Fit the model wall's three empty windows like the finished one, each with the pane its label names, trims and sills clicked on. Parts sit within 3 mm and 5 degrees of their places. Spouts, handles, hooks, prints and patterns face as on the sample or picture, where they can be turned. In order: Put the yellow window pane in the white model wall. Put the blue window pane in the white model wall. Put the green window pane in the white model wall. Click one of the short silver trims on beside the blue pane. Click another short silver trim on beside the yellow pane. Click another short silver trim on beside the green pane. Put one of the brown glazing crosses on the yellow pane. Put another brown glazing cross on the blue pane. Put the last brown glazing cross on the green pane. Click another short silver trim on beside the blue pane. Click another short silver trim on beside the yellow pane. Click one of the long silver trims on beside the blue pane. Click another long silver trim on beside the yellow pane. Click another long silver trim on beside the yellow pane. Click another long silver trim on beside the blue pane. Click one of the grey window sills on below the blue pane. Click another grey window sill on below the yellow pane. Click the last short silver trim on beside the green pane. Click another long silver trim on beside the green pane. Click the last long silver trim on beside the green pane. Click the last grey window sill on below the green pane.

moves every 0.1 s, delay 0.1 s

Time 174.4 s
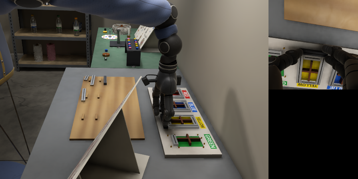C526 R531627462500600502485498599052t500462675i515530676m485542678e444510399

hold
hold
R498499502
R498498502
R499497501
hold
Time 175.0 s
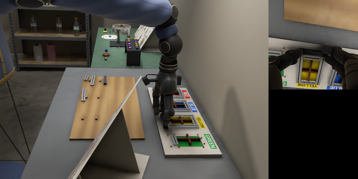C526 R531627462500600502485498599052t500462676i515530676m485542678e444510399

hold
R498497502
hold
hold
R499496501
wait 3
Rt500505499i500504501m500492498
Rt500497500i500510502m500498499
Rt500492501i500514502m500503500
R499497501t500492501m500504500
